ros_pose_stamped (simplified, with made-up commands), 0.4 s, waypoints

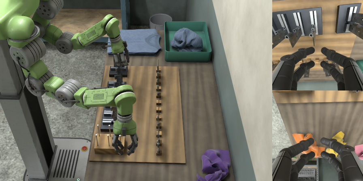R 507 -489 218, 0 -26 -97, 100 1 0, 13, tips 18 -15 146, 18 14 147, -18 15 147, -18 -14 147. L 456 124 195, 25 -2 -97, 11 99 0, 13, tips 19 15 146, 18 -15 146, -18 -14 146, -18 15 146. Base. Camera 611 -1375 1369, -4 73 -68, 100 5 -2
right_pose: {position: {x: 0.5070, y: -0.4892, z: 0.2182}, orientation: {x: 0.699, y: 0.704, z: -0.093, w: 0.091}}
right_gripper: {position: 0.0134}
right_thumb: {thumb_x: 0.0185, thumb_y: -0.0149, thumb_z: 0.1462}
right_index: {index_x: 0.0184, index_y: 0.0145, index_z: 0.1466}
right_middle: {middle_x: -0.0184, middle_y: 0.0147, middle_z: 0.1466}
right_ring: {ring_x: -0.0184, ring_y: -0.0144, ring_z: 0.1467}
left_pose: {position: {x: 0.4564, y: 0.1242, z: 0.1949}, orientation: {x: 0.053, y: 0.991, z: -0.006, w: 0.125}}
left_gripper: {position: 0.0135}
left_thumb: {thumb_x: 0.0186, thumb_y: 0.0149, thumb_z: 0.1464}
left_index: {index_x: 0.0184, index_y: -0.0145, index_z: 0.1465}
left_middle: {middle_x: -0.0184, middle_y: -0.0143, middle_z: 0.1464}
left_ring: {ring_x: -0.0184, ring_y: 0.0149, ring_z: 0.1464}
base: {forward: 0.0000, left: 0.0000, turn_left: 0.000}

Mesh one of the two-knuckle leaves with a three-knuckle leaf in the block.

right_pose: {position: {x: 0.5079, y: -0.4890, z: 0.2179}, orientation: {x: 0.699, y: 0.704, z: -0.093, w: 0.091}}
right_thumb: {thumb_x: 0.0184, thumb_y: -0.0143, thumb_z: 0.1462}
right_index: {index_x: 0.0184, index_y: 0.0142, index_z: 0.1466}
right_middle: {middle_x: -0.0184, middle_y: 0.0141, middle_z: 0.1467}
right_ring: {ring_x: -0.0184, ring_y: -0.0141, ring_z: 0.1468}
left_pose: {position: {x: 0.5183, y: 0.1596, z: 0.1952}, orientation: {x: 0.279, y: 0.952, z: -0.035, w: 0.120}}
left_gripper: {position: 0.0139}
left_thumb: {thumb_x: 0.0186, thumb_y: 0.0146, thumb_z: 0.1462}
left_index: {index_x: 0.0184, index_y: -0.0151, index_z: 0.1461}
left_middle: {middle_x: -0.0184, middle_y: -0.0139, middle_z: 0.1459}
left_ring: {ring_x: -0.0184, ring_y: 0.0147, ring_z: 0.1464}
base: {forward: 0.0000, left: 0.0001, turn_left: 0.000}
